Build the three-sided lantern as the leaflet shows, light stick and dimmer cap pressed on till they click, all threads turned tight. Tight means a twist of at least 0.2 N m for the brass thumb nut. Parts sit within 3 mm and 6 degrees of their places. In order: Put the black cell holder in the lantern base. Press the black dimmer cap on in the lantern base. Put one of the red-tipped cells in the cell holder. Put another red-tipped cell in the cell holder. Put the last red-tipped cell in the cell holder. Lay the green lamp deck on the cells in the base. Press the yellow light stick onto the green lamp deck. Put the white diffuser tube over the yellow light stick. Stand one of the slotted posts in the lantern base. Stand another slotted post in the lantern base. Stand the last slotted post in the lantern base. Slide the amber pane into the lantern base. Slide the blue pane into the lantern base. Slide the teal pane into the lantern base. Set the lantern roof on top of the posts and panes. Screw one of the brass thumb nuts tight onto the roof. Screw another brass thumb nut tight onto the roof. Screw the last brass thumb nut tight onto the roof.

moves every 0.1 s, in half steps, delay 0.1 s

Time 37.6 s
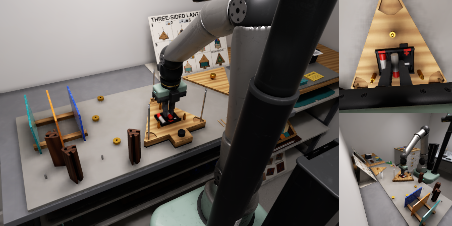C539 R508649433500600500588500548013e543533373

R500500500
R500504500
R500508500
R500510500
R500512500
R500512500
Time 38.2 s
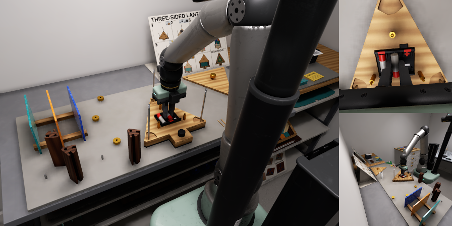C539 R508651433500600500588500548013e543533374

R500510500
R500510500
R500510500
hold
hold
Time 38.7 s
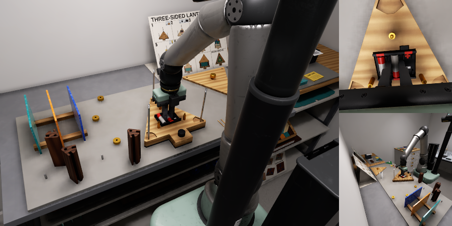C539 R508653434500600500588500548013e542534375

R500500500
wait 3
R500500500500500500510
R500500500500500500504
hold
hold
R500494500
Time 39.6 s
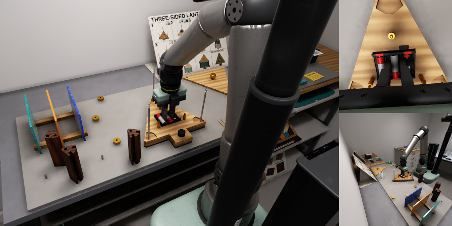C539 R508653434500600500588500548017e542534375

R500476502
R511460510
R535452530
R558456549
R574470558
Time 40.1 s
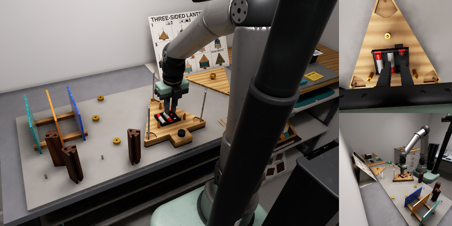C539 R513644438500600500588500548017e545533372

R585482557500500500511
R594492553
R598498545
R600500537
R603502524
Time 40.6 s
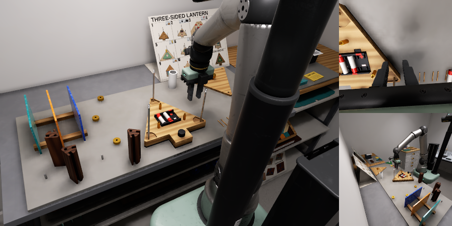C539 R541641453499600500588501548028e550534377

R606506512500500498500
R606510504
R606514494
R601520485
R594528478
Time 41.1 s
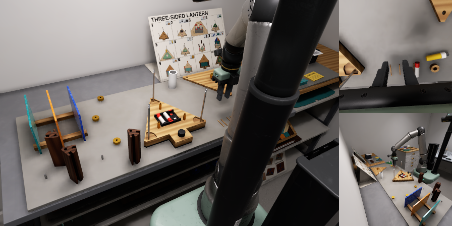C539 R570644453500600500588500548028e556535380

R577534478
R550536485
R523532492
R508516498
hold
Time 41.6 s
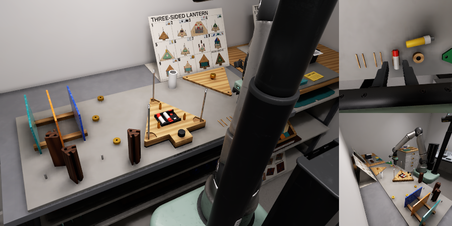C539 R582652450500600500588500548028e560536383

hold
R500500500
R500506500
R500518498
R500530498
R500532500
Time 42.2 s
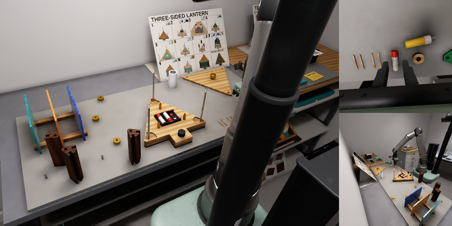C539 R582655450500600500588500548028e560537385

R500526500
R500514500
R500506500
hold
hold
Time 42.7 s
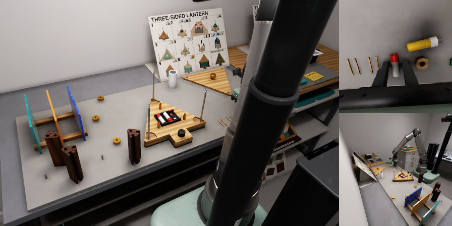C539 R582659450500600500588500548028e561538388

R500500500500500500482
hold
hold
R500500500502500500496
hold
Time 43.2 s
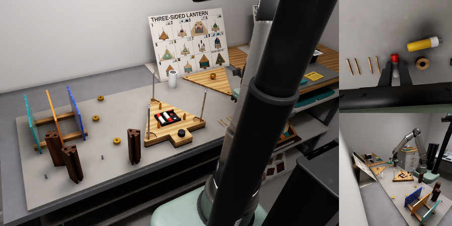C539 R582659450500600500588500548013e561538388

R500500500500500500496
R500500500498500500504
hold
hold
R495480503
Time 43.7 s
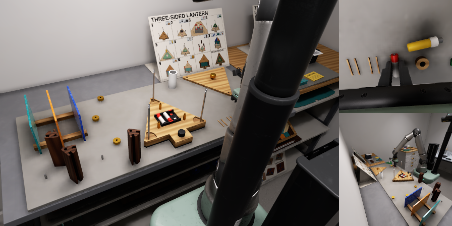C539 R582659450500600500588500548013e561538388

R485460506
R458452515
R434452523
R416458525500500500500
R406464522
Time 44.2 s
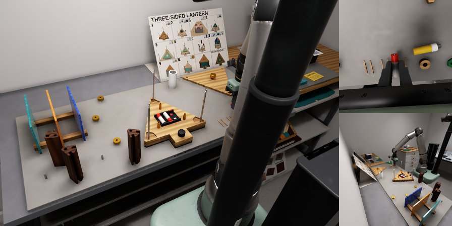C539 R571648454500600500588500548013e555535382

R402472512
R402474504
R401478492
R401482482
R401484469
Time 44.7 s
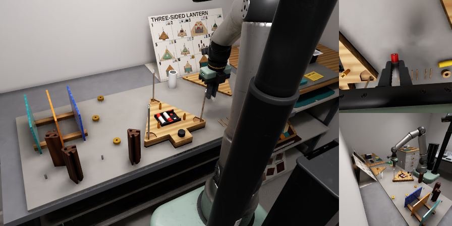C539 R544641455500600500588500548013e549534378

R405488460
R411494450
R417502442
R432520443
R447536452
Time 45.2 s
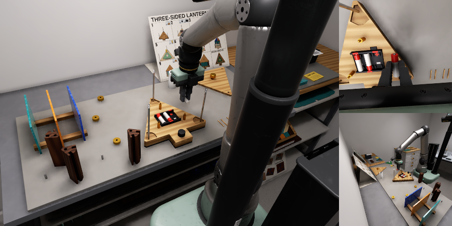C539 R519640441500600500588499548013e545532370

R470540472
R489536490
R498522500
hold
hold
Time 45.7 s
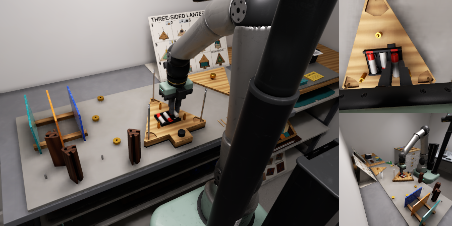C539 R514648436500600500588500548013e544533373

hold
R500502500
R500504500
R500508500
R500510500
R500510500
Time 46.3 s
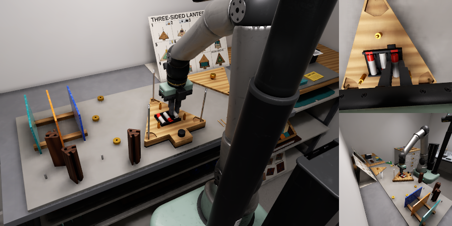C539 R514650436500600500588500548013e543533374

R500510500
R500510500
R500512500
R500510500
hold
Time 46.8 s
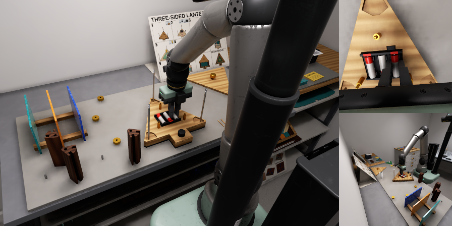C539 R514652436500600500588500548013e543534375

hold
R500500500
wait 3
R500500500500500500510
R500500500500500500504
hold
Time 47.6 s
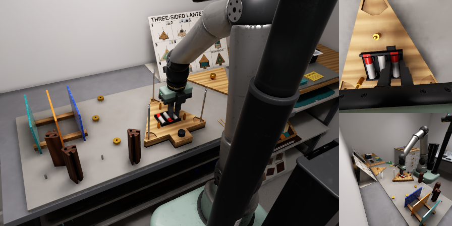C539 R514652437500600500588500548017e543534375

hold
R500494500
R500478500
R509458504
R527440510500498502500
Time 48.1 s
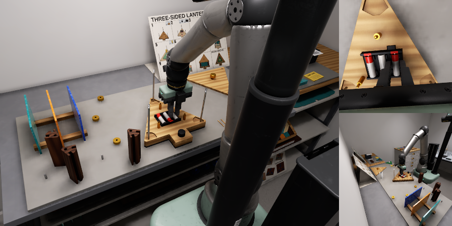C539 R514647437500600500588500548017e544533372

R548436517
R570446524500498500500
R585462528
R594474530500498498500
R597482531500498498526
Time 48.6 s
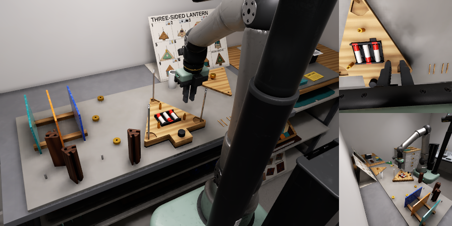C539 R531635442499600500587500550017e549531366

R597488531500498500500
R599492533500498500500
R599496533
R597500531500498498500
R597500531
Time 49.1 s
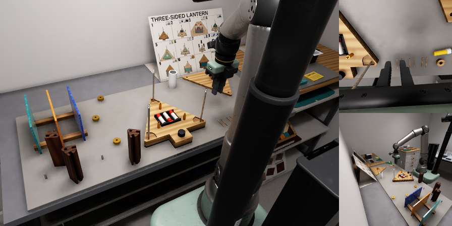C539 R558632451499600500586501551026e552532372

R597502533502498500500
R599504533502496500500
R597506531
R597508531
R597510531500498498500
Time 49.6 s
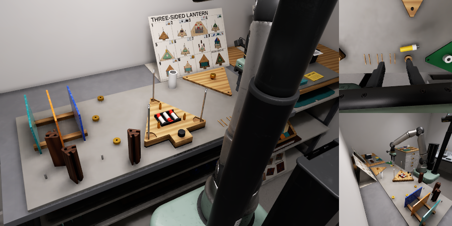C539 R588634461499600500584500554043e559536384

R597516531
R595520532500498500500
R595526532
R588536529502498500500
R576550524
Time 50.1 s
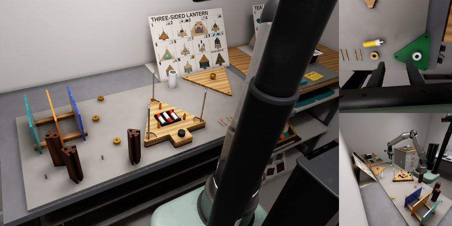C539 R614640470499600500583501555043e571546399

R558554518
R532548511500498498500
R512534505
R502516501
hold
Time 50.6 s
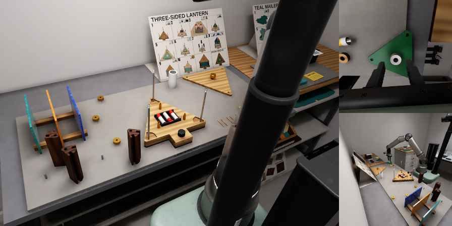C539 R623651472500600499583500556043e576552406

hold
hold
R500514500
R500530498
R500534498
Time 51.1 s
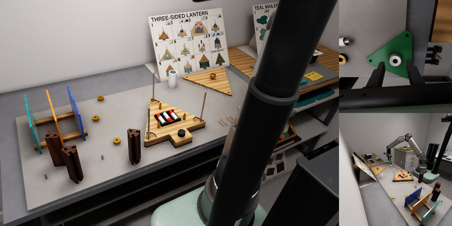C539 R623653472500600500583500556043e577553407

R500526500
R500518500
R500510500
hold
hold
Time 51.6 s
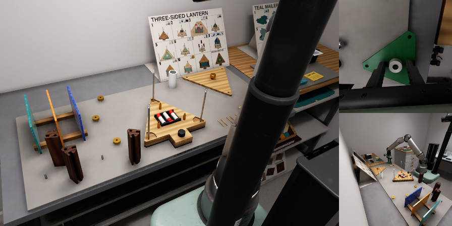C539 R623659472500600500583500556043e578554409

R500500500500500500477
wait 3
R500500500500500500492
hold
hold
R491482498500506500500
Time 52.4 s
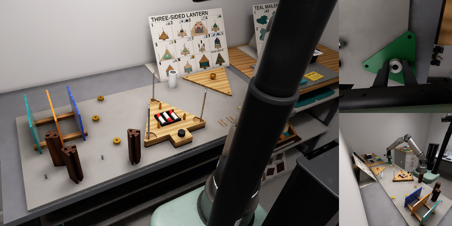C539 R623659472500600500583500556026e578554409

R480462495500514500500
R453454487502524500500
R427456481500532500500
R410460479500536500500
R405468483498538500500
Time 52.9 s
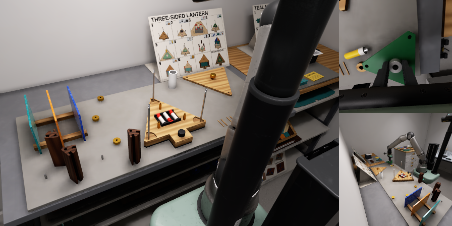C539 R605647468501600501595499531026e567545400

R399474484499538502500
R398476487500538502500
R398478489500538500500
R398480489498538500500
R398482489498538500500
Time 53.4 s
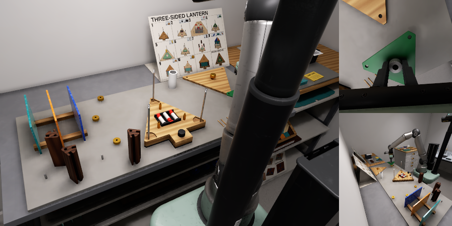C539 R577641464500600500600500495026e554538390

R398484489500538500500
R398484487500538502500
R399484482500538502500
R400486478500538500500
R399486476500538500500
